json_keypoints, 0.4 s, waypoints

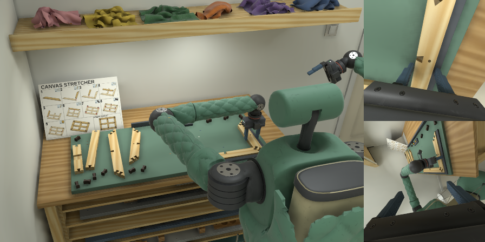R 631 -420 360, 3 86 -50, -10 -50 -86, 110. L 676 -145 49, 0 1 -100, 0 -100 -1, 53. Base. Camera -743 615 1168, 81 -22 -55, -25 -97 0
{"right": {"points": [626.8, -523.6, 420.5, 637.5, -387.6, 416.1, 624.1, -452.3, 304.2]}, "left": {"points": [675.4, -145.6, 168.8, 675.5, -181.2, 48.5, 675.6, -108.2, 49.1]}, "base": [0.0, 0.0, 0.000]}

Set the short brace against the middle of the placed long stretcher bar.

{"right": {"points": [626.8, -523.2, 420.8, 637.5, -387.2, 416.4, 624.1, -451.9, 304.4]}, "left": {"points": [675.7, -133.6, 204.0, 675.7, -168.4, 84.1, 675.9, -99.4, 83.9]}, "base": [0.2, 0.0, 0.000]}
